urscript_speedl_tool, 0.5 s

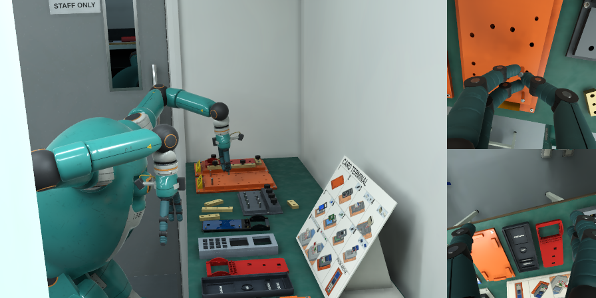R -157 549 1334, 0 100 1, 12 -1 99, 126, tips 0 -75 146, 12 74 147, -12 74 147. L -9 631 2130, 9 99 10, 17 9 -98, 0, tips 0 8 145, 12 -9 146, -12 -3 145. Base. Camera 720, -1 25 97, 100 4 0

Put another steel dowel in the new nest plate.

speedl(in_tool([0.000, 0.000, 0.000, 0.00, 0.00, 0.00]), a=5) # right
rq_move(0) # right
set_thumb([0.000, 0.000, 0.000]) # right
set_index([0.000, 0.000, 0.000]) # right
set_middle([0.000, 0.000, 0.000]) # right
speedl(in_tool([-0.058, -0.122, 0.027, 0.05, 0.01, -0.14]), a=5) # left
rq_move(254) # left
set_thumb([0.000, 0.000, 0.000]) # left
set_index([0.000, 0.000, 0.000]) # left
set_middle([0.000, 0.000, 0.000]) # left
set_base([0.000, 0.000, 0.000])
